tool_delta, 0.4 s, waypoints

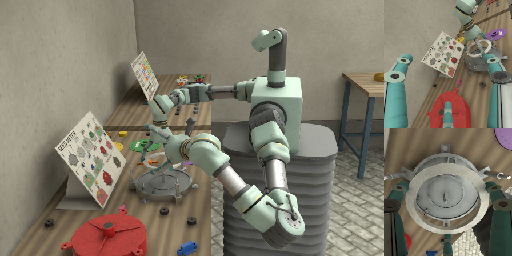R -144 721 1475, 0 100 0, 100 0 -5, 142, tips 0 -85 144, 72 42 145, -74 42 144. L -109 511 1135, -55 29 78, 83 11 55, 142, tips 0 82 147, 71 -41 147, -71 -41 147. Base. Camera 844, -1 37 93, 100 3 0

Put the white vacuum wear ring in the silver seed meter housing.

R487497503501499500496t500522506i468482507m531484508 L500501500 B500500500
